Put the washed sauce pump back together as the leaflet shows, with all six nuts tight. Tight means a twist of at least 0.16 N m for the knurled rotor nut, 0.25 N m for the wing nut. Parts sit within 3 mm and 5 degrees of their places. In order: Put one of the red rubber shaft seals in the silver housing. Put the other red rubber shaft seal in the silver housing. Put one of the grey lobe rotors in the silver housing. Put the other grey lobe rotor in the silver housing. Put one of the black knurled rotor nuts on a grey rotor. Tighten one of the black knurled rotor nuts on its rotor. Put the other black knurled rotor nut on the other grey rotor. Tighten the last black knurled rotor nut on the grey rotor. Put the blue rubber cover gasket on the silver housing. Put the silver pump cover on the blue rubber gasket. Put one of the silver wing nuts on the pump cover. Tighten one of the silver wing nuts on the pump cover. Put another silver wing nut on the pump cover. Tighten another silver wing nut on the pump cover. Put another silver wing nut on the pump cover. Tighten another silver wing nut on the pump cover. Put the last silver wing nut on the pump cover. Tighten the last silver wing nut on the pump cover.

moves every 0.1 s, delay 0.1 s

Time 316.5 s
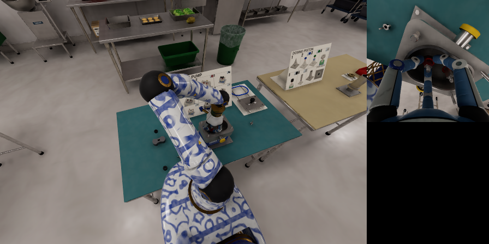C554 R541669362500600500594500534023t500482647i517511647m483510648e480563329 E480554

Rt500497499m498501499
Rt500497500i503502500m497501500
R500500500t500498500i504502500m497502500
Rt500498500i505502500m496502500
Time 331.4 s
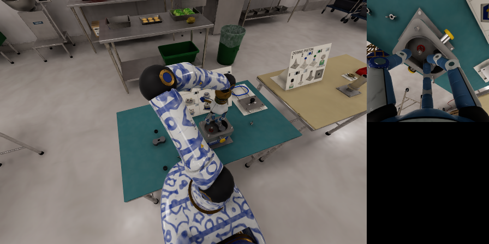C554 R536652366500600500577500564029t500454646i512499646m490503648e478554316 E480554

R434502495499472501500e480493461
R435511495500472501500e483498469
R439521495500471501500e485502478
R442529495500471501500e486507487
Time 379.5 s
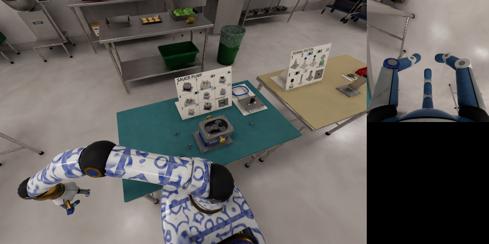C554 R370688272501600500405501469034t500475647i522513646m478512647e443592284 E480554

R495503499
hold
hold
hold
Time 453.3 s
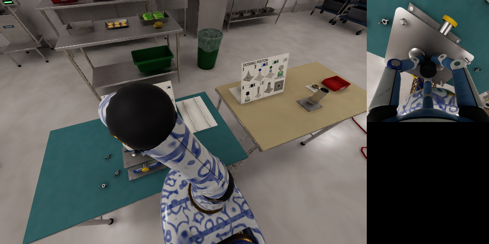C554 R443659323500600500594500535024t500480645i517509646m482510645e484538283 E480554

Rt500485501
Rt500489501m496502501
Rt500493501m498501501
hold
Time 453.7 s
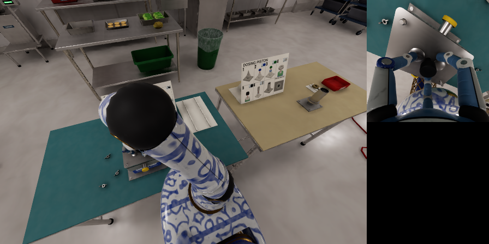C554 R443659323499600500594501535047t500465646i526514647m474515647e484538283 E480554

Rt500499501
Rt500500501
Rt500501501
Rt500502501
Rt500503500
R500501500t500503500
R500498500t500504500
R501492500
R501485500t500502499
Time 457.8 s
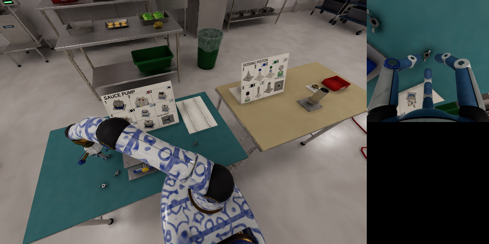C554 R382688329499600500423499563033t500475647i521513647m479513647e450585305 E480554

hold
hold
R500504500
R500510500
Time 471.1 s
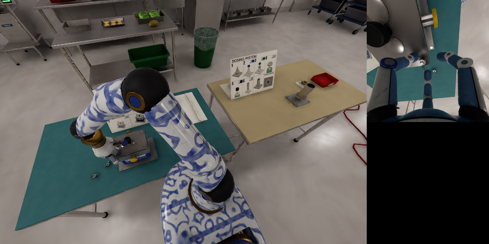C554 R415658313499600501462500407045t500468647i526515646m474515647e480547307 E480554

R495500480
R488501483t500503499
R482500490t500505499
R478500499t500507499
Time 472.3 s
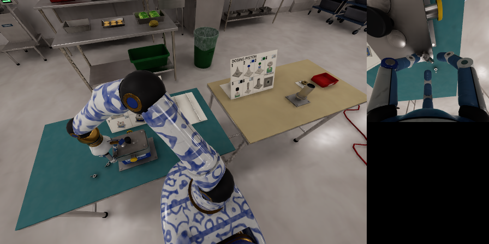C554 R412659316499600501462500407043t500471646i526515646m474515647e479549309 E480554

R511500487t500496501
R503500487
R500500492t500501500
hold
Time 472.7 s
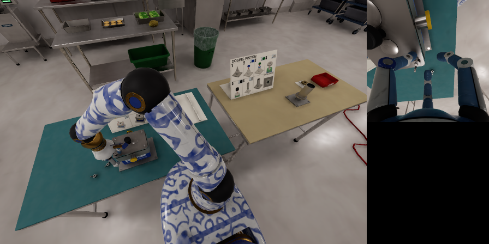C554 R415659311500600501462501407047t500465647i526515646m474515647e480547306 E480554

Rt500504499
Rt500505499
R500500498t500506499
R498499496t500506499
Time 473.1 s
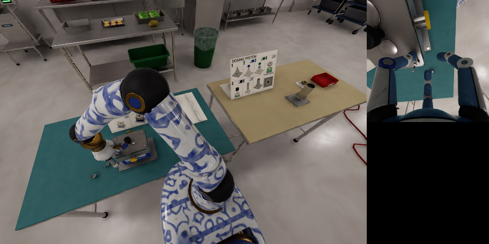C554 R415659311500600501462501407046t500467647i526515646m474515647e480547306 E480554

R496498494t500506499
R495499493t500507498
R495499493
R494499493t500508498
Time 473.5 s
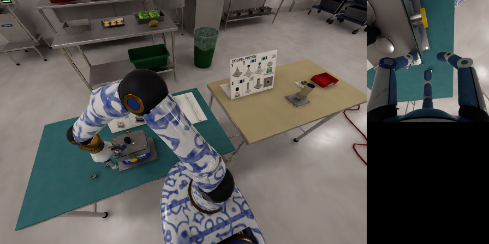C554 R414659309500600501462501407047t500466648i526515646m474515647e479547305 E480554

R493499493t500510497
R492499494500501500500t500511497
R490500495500504501500t500512496
R486499497500513501500t500514496
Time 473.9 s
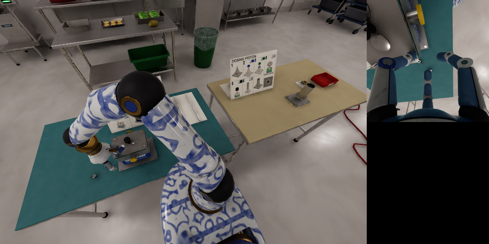C554 R412659308501600501458501409048t500464648i526515646m474515647e477548305 E480554

R483499498500521501500t500515496
R485499499500515501500t500517495
R490499498t500518495
Rt500520494
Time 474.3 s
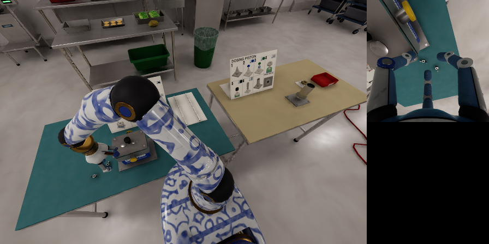C554 R409659308502600501439501420048t500463648i526515646m474515647e474550303 E480554

R492499498500498502500t500521494
Rt500522493
R491499499500501502500t500523493
R486499503500518502500t500524492
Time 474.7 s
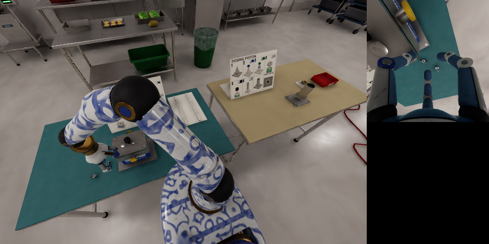C554 R409659308501600501438501422048t500464648i526515646m474515647e474550303 E480554

R480499507500534502500t500525492
R479499507500531502500t500525491
R482499506500520502500t500526491
R485499504500509502500t500527490
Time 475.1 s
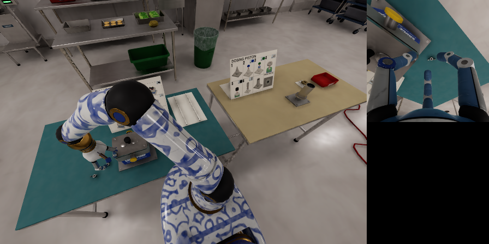C554 R405659311502600500410501456048t500464648i526515646m474515647e470552302 E480554

R487499502501502502500t500528489
Rt500529489
Rt500530488
R490499501t500517494i498499500m502499500
R498499500t500507498i496498500m504498500
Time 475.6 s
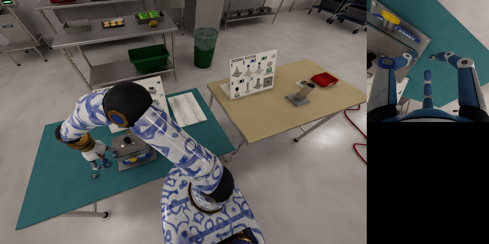C554 R404659311502600500409502460048t500464648i526515646m474515647e470552302 E480554

R507499499t500505499i499500500m501500500
R507494499t500508498i495498498m505497498
R503488499t500511496i490494495m510494495
R499483499500498500500t500516494i482490491m518490491
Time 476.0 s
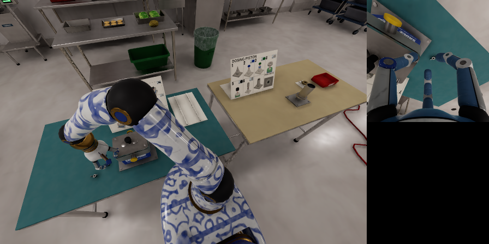C554 R408657311500600501409500458037t500470646i522513645m478512646e475548301 E480554

R494482499500494500500t500514495i485491493m515491493
R481490495500483500500i490494496m510494496
R468503490500472499500t500491505i513507507m487508507
R462522489500465499500t500490506m485509508
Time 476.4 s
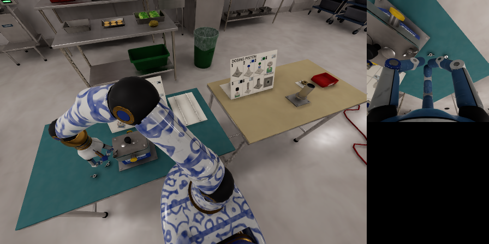C554 R401652309500600501419500442004t500485641i507503639m493503639e471552302 E480554

R463537489499462500500
R467545489499461501500
R468547490500462501500
R469547490501463501500i501501501
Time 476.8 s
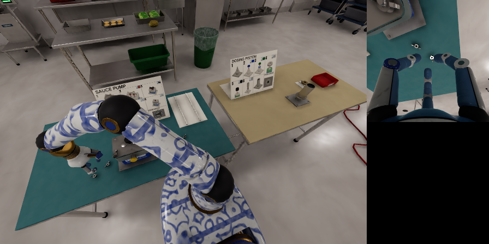C554 R386668304501600500464500407033t500475647i521512646m479512646e456571305 E480554

R470545490500464501500
R477536492500471501500
R483525495500480502500
R491512497500490502500
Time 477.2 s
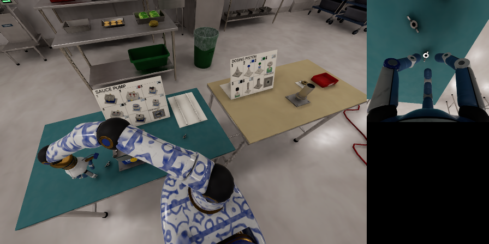C554 R375685300501600500512499401034t500475647i522513647m479512647e448590303 E480554

R498504499501497501500
R500500500
hold
R500501500
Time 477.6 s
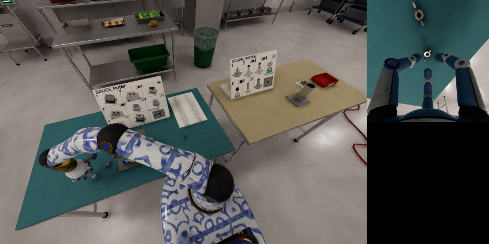C554 R373687300500600500517500402034t500475647i522513647m479512647e447591303 E480554

R500505500500498500500
R500510500499496500500
R500516500499495501500
R501520501500495501500
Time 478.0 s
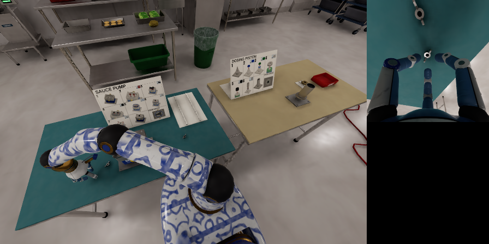C554 R373691300500600500521500402034t500475647i522513647m479512647e446594303 E480554

R501517500
R500513499
R500506500
hold
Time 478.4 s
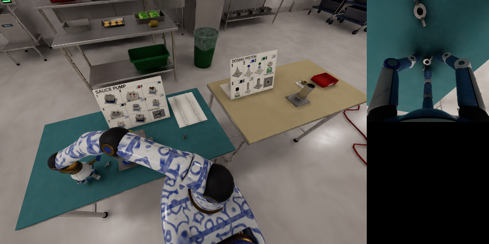C554 R373697300500600500525500403034t500475647i522512647m479512646e446598303 E480554

hold
Rt500503500i498499500m502499500
Rt500505500i496498500m504498500
Rt500505500
Rt500505500i496498500m504498500
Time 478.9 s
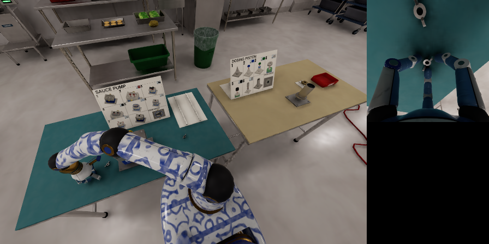C554 R373697300500600500525500403028t500479647i520511646m481511647e446597303 E480554

Rt500505500i496498500m504498500
Rt500505500i496498500m504497500
Rt500505500i496497500m504497500
Rt500505500i496497500m504497500
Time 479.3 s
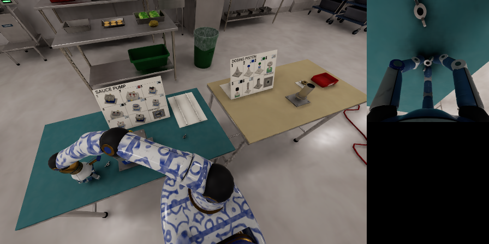C554 R373697300499600500525500403018t500484647i515509647m485509647e446597303 E480554

Rt500500499i496497500m500499500
Ri495497499m500500499
Rt500500499i495496499
Ri499499499m501499499
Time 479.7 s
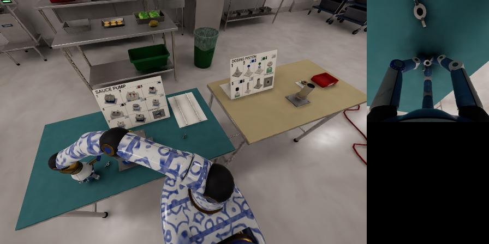C554 R373697300500600500525500403015t500483647i512507647m486508646e445597303 E480554

Rt500506498i496497498m505497498
Rt500509496i493496496m510494495
Rt500510495i491494494m511493494
Rt500509496i491494495m510492495
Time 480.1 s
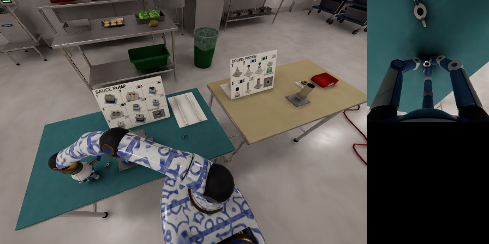C554 R373698300499600500524500403012t500485646i511506646m488508646e446597303 E480554

Rt500507497i493496496m508493495
Rt500506498i495497498m507493497
Rm506494497
R500499500t500507497i494496496m508493495
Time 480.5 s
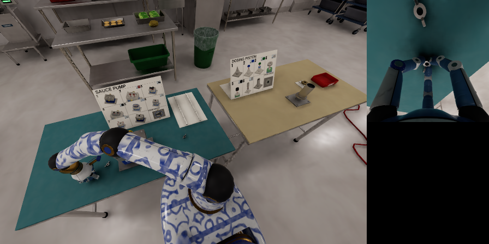C554 R373697300499600500524500403012t500485646i511507646m488508646e446597303 E480554

R500494500t500508496i492495495m509492494
R501486501500502500500t500509496m510492494
R508476506500512500500
R515467512500524500500m509492494
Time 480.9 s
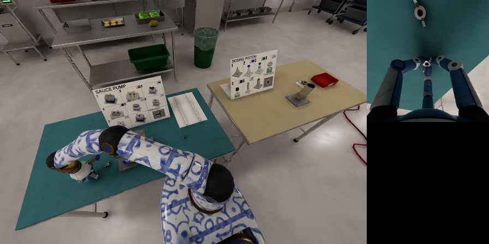C554 R374692301499600500516500401012t500485646i510506645m488508646e447592304 E480554

R521458517500535500500
R527452522499542500500
R530450523499544500500
R530450524499545499500
